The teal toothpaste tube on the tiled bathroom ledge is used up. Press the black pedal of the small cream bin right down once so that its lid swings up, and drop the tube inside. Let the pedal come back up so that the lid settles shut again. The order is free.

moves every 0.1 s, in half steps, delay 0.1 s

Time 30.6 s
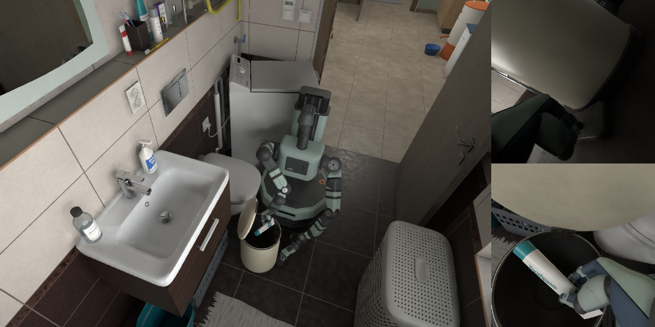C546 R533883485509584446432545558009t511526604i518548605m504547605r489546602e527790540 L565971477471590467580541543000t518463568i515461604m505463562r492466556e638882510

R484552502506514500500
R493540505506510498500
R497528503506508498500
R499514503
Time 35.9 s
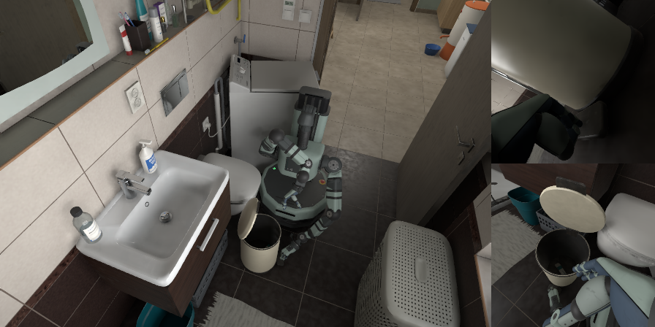C546 R572844495525579444414545525081t513490603i518588605m503589606r489590603e547768562 L565967477473591467581540543000t518463567i514457606m505463562r492466556e641878506

R515486505 L506448498i499497500e529466475
L513438495i500501500e541456473
L526426489i500502499e551446471
R498498501 L543422483e561436475
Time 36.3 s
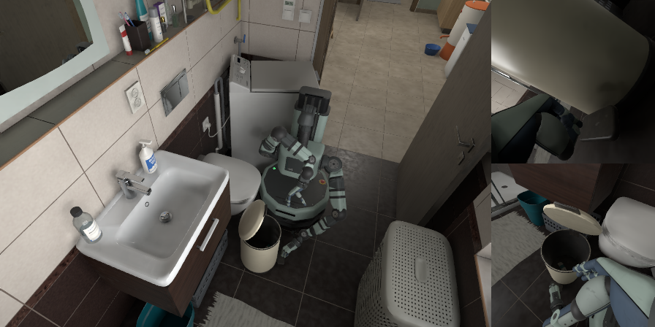C546 R576842496526578443413545522081t513490603i518588605m503589606r489590603e549768563 L567956476473591467581540543000t518463567i514458605m505463562r492466556e649869500

L561426475e569436483
L567442473i500502500e566444492
L556462477e554458500
L539476484
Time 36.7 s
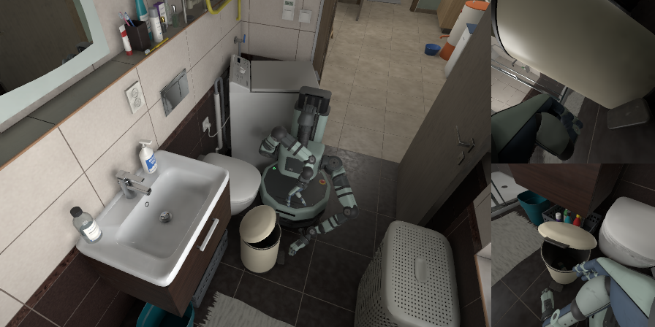C546 R575842496526578443413545522081t513490603i518588605m503589606r489590603e548767563 L580942471473591467581540543000t518463567i514460604m505463562r492466556e662857498

L519488492i500499500
hold
L500500500
hold
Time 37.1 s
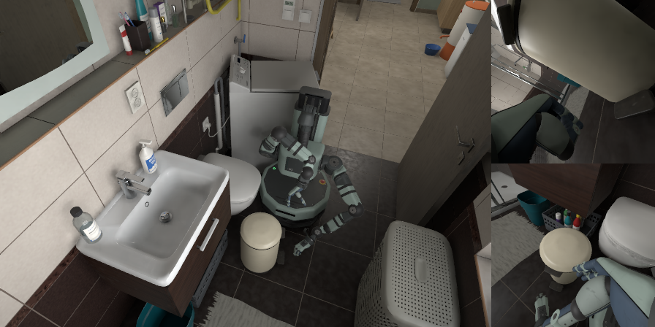C546 R575842496526578443413545522081t513490603i518588605m503589606r489590603e548767563 L583940469473591468581540543000t518463567i515460604m505463562r492466556e664855498

hold
hold
L499500498
hold
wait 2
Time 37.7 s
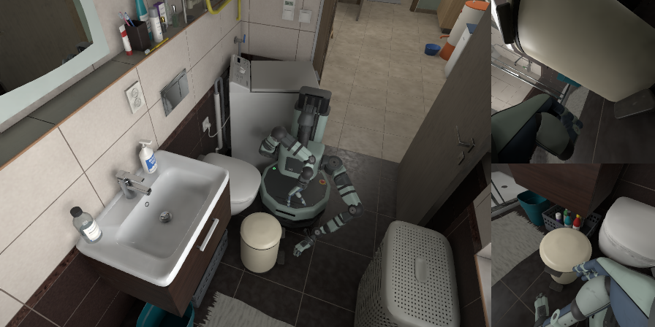C546 R575842496526578443413545522081t513490603i518588605m503589606r489590603e548767563 L583940469473591468581540543000t518463567i515459604m505463562r492466556e664855498

hold
hold
hold
hold
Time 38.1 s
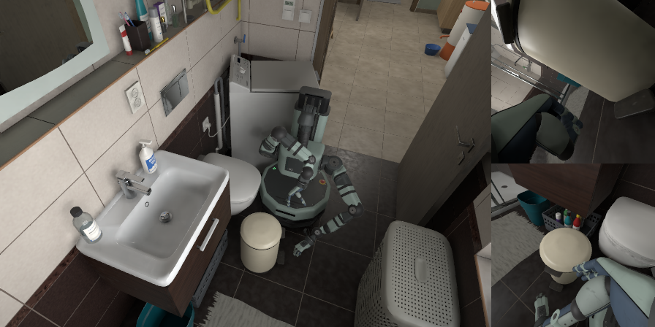C546 R575842496526578443413545522081t513490603i518588605m503589606r489590603e548767563 L583940469473591468581540543000t518463567i515459604m505463562r492466556e664855498

hold
hold
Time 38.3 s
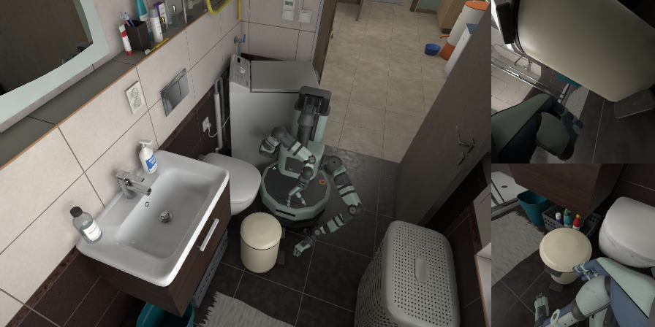C546 R575842496526578443413545522081t513490603i518588605m503589606r489590603e548767563 L583940469473591468581540543000t518463567i515459604m505463562r492466556e664855498

hold
R499498503
done
